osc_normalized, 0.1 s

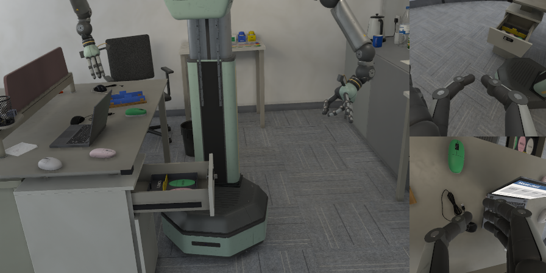R -18 -553 438, 22 28 -94, 89 34 31, 18, tips 0 -18 145, 23 17 146, 0 17 146, -23 17 146. L 209 536 327, 53 -63 -57, -77 -64 0, 10, tips 0 15 145, 23 -102 129, 0 -12 147, -23 -101 131. Base. Camera 1894 413 912, -90 -21 -38, -20 98 -6

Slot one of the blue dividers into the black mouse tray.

[-0.093, 0.030, -0.039, -0.021, 0.024, 0.011, 0.72, 0.000, 0.000, 0.000, 0.000, 0.000, 0.000, 0.000, 0.000, 0.000, 0.000, 0.000, 0.000, 0.000, 0.000, 0.000, 0.000, 0.000, 0.000, 0.84, 0.000, 0.000, 0.000, 0.000, 0.000, 0.000, 0.000, 0.000, 0.000, 0.000, 0.000, 0.000, 0.000, 0.000, 0.000]
